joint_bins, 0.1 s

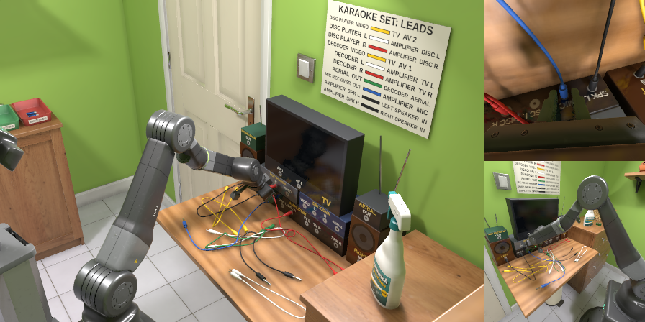R joints -8 49 75 -8 20 33, 765 20 846, 59 3 -81, 24 95 21, 23. Torso joints 365. Base. Camera -393 -850 1822, 66 57 -49, 65 -76 -1

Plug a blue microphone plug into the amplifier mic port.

127 120 131 133 133 121 52 128 128 128 128
